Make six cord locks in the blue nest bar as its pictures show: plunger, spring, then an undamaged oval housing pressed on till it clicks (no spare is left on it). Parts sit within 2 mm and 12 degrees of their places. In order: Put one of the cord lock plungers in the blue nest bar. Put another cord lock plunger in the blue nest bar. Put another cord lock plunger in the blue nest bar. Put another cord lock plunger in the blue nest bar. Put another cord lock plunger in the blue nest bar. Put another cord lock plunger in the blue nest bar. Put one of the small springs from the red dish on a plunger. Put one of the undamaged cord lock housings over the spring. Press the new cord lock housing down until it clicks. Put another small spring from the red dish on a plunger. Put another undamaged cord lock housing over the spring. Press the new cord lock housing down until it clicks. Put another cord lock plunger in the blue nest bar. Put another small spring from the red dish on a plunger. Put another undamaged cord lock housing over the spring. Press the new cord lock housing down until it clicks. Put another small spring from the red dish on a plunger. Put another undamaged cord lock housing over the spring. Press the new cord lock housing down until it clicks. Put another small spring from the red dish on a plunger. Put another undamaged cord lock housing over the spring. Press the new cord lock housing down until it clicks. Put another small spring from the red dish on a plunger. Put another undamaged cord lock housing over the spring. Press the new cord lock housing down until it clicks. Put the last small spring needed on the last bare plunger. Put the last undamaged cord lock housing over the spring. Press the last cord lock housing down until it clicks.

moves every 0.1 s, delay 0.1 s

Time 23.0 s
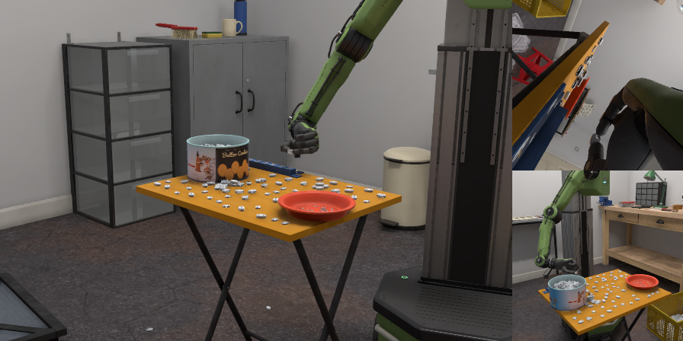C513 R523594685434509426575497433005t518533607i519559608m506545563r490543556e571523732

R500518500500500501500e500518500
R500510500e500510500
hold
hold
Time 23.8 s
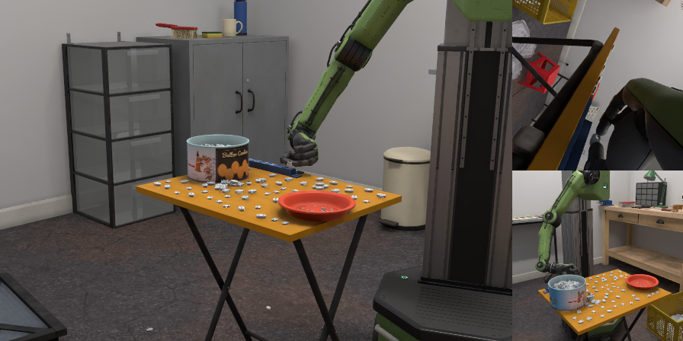C513 R523601684434514426575497433005t518533607i519559608m506545563r490543556e571530734

R500500500
hold
R500500500
R500502500
R500505500e500505500
R500506500e500506501
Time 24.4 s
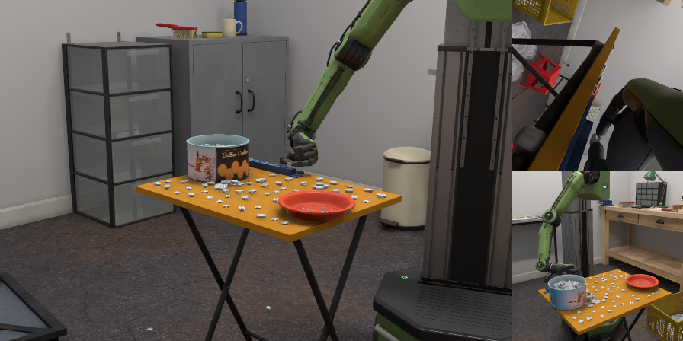C513 R523601684434514426574497433005t518533607i519559608m506545563r490543556e571529734

hold
R500500500
Rt502506497i500495498
Rt502504498i500496499
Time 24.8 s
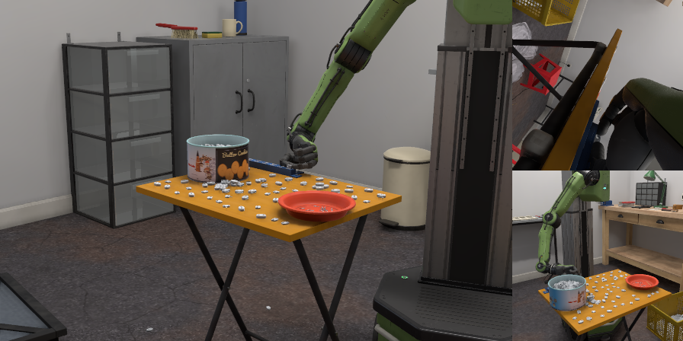C513 R523602684434514426575497433004t518533606i519559608m506545563r490543556e571531734

Rt501503498i500498499m500499501r500500501
Rt500501499i500499499m500500501
Rt499500500i500500499m500501500r500500499
Rt500498500i500501500m500501499r500500499
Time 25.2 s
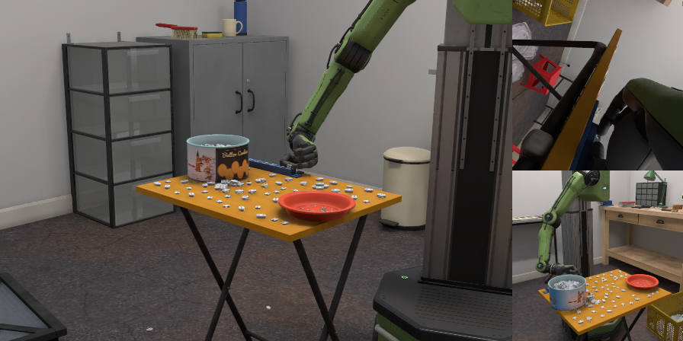C513 R523602684434514426575497433004t518533606i518560608m506545564r490543557e571531734

Rt500496501i500503500
hold
Rt501498500
R501499500
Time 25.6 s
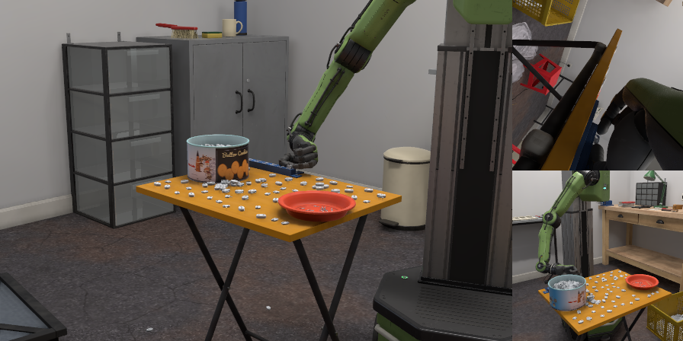C513 R523602684434514426575497433009t517530607i518562608m506546563r490543556e571531734

R501496501500499499500
R501493502500497499500
R501490502500496500500t500501500i500501500m500499502r500499502
R501491501499496500500m500499505r500499505
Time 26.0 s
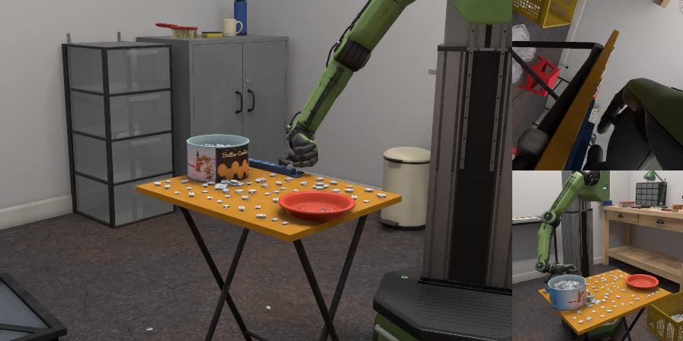C513 R523601685436515425576497435010t518530606i518563608m506546563r490543556e570530736

Rm500500506r500499505
R500498500m500500506r500499505
Rm500500505r500499505
Rm500499504r500499505
